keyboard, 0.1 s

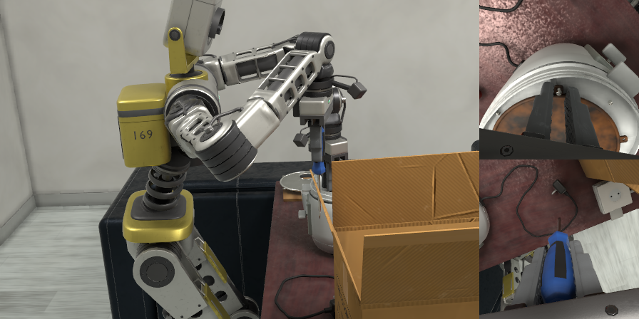R 126 454 1302, 0 100 0, -27 0 -96, 24. L 174 627 1563, 0 100 0, -39 0 92, 14. Base. Camera 817, -2 33 94, 100 7 0

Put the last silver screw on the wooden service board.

R> x24 L> x3
